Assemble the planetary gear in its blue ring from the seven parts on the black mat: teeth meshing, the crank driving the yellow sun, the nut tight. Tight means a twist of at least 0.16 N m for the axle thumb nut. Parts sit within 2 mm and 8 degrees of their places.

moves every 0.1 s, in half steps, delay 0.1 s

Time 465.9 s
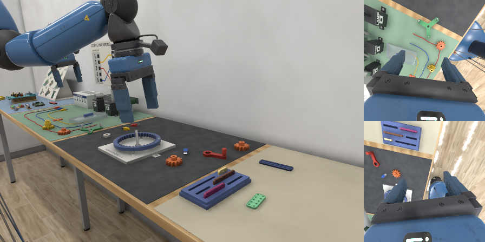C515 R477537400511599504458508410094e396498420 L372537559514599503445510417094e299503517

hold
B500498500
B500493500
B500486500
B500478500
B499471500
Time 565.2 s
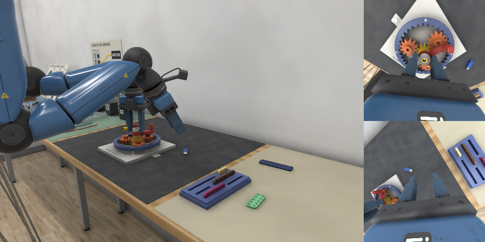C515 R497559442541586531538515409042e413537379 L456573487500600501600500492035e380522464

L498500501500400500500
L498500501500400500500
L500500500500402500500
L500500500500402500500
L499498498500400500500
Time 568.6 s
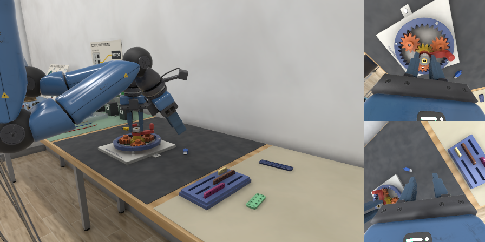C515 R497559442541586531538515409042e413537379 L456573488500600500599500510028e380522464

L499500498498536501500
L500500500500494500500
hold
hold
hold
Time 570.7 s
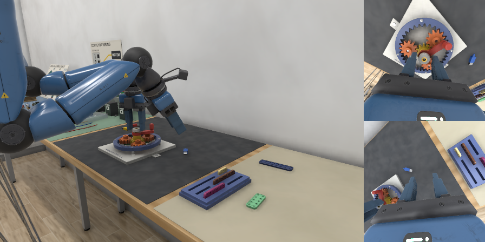C515 R497559442541586531538515409042e413537379 L456571488500600501596500471040e381522464

L490436497502500495500
L486442497505500483500
L481454494507500472500
L474460492509500467500
L471462491511500466500
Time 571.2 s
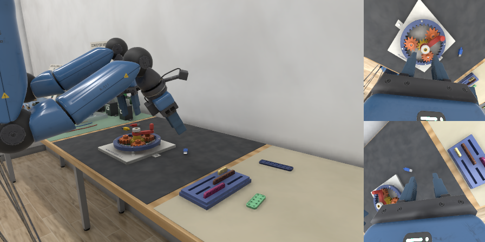C515 R497559442541586531538515409042e413537379 L453557486516599505595486471040e374526462

L471462491511500466500
L474460492509500467500
L476464494508500469500
L476468494509500473500
L483476495506500481500
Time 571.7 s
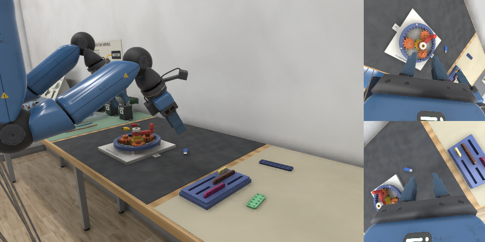C515 R497559442541586531538515409042e413537379 L446546484545588515587461469040e355534456

L490484497503500486500
L496492499
hold
hold
hold
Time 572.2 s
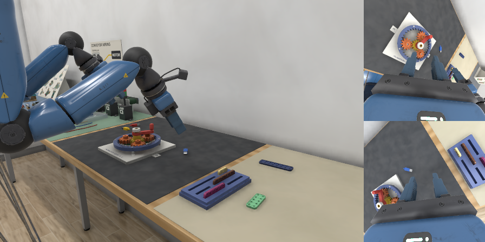C515 R497559442541586531538515409042e413537379 L444543484552584517583455467040e348536454

hold
hold
hold
hold
hold
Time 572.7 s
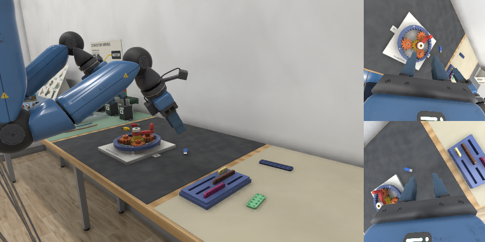C515 R497559442541586531538515409042e413537379 L444543484552584517583455468040e348536454

hold
hold
hold
hold
hold
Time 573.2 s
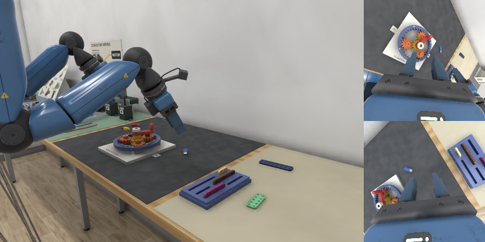C515 R497559442541586531538515409042e413537379 L444543484552584517583455467040e348536454

done
